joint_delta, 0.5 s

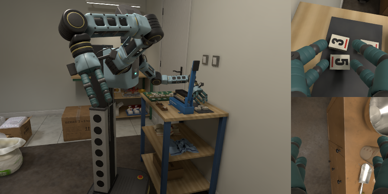R joints 126 26 71 101 -99 -94 -67, 165 -655 320, 40 -14 -91, 38 -88 30, 112, tips 19 -66 131, 19 66 131, -19 66 131, -19 -66 131. L joints 31 38 -10 66 78 -75 25, 596 331 59, 40 -57 -72, -81 -58 1, 36, tips 19 26 131, 19 -26 131, -19 -26 131, -19 26 131. Torso joints 719. Base. Camera 369 -1118 468, -16 95 -27, 99 17 2

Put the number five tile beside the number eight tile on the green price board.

L510487490479494506482499t500500500i500501500m500501499r500500500 B500500500
